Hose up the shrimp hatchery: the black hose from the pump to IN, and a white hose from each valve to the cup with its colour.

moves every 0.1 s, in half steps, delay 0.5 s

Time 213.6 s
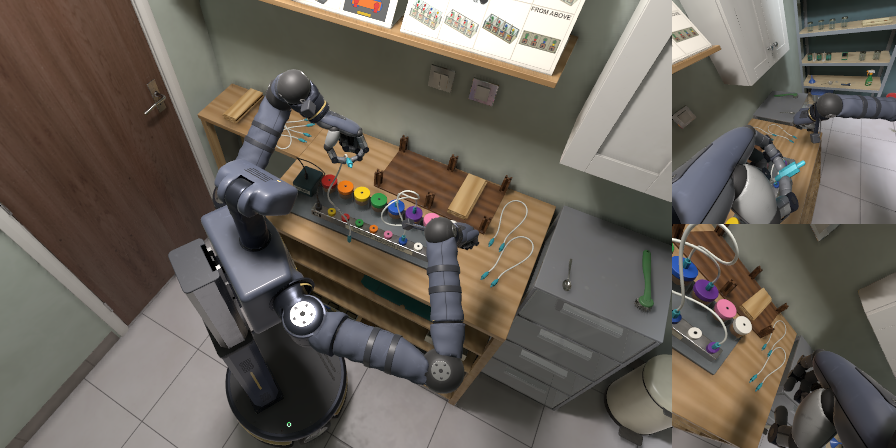C555 R577772422534593483540502592010t518529607i518565608m506543574r490540566l479539560e554745330 L502697435508590458402500480001t519465606i519443607m506455563r490457556l478458551e454704511

R439556545503444466500
R434554541507444468500
R430552536512444468500e494540492
R426550530514444468500
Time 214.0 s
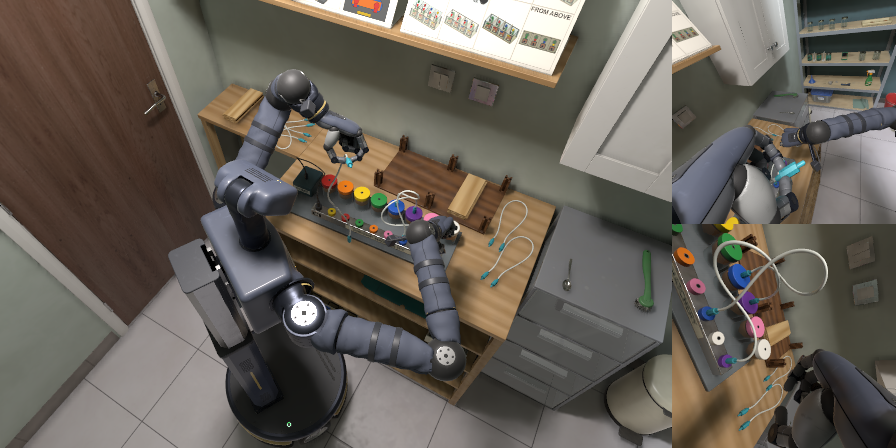C555 R569784436560580498499503600010t518529607i518565608m506543574r490540566l479539560e556752335 L502697435508590458402500480001t519465606i519443607m506455563r490457556l478458551e454704511

R419548524517442471500
R411546516519444472500
R402540502523444474500
R392530488524448478500 Lt500484491i503516489
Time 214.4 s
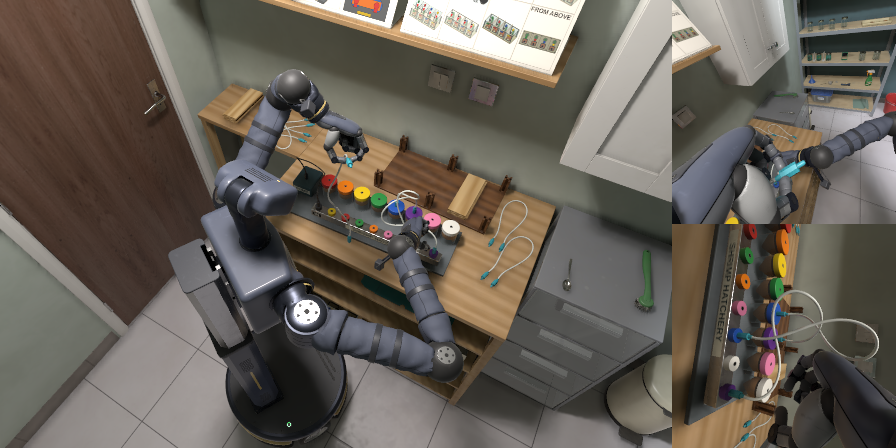C555 R556795447573562529460503592010t518529607i518565608m506543574r490540566l479539560e555760335 L502697435508590458402500480001t519465606i519443607m506455563r490457556l478458551e454704511

R385520475522452482500
R386512465520458486500
R391506462519464489500
R403504470516470491500
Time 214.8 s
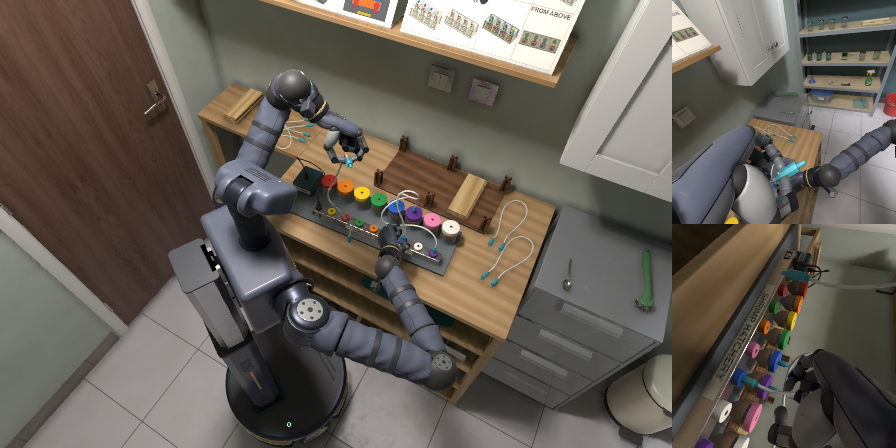C555 R537804452564541565427504568010t518529607i518565608m506543574r490540566l479539560e552771331 L502697435508590458402500480001t519465606i519443607m506455563r490457556l478458551e454704511

R418504484513474494500
R447506508509480496500
R473508524506488498500
R492506520
